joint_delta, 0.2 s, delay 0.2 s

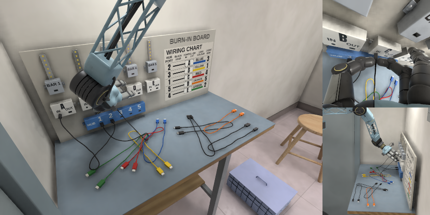R joints -18 82 35 82 49 -63 12, 824 441 160, 80 -10 -59, 22 -87 44, 3, tips 0 -15 158, 30 94 176, 0 11 161, -30 95 177. Torso joints 773. Camera 147 392 505, 83 -22 -51, -27 -96 -3

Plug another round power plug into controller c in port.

R497501498501496495505502t500499500i500499501m500501500r500500500
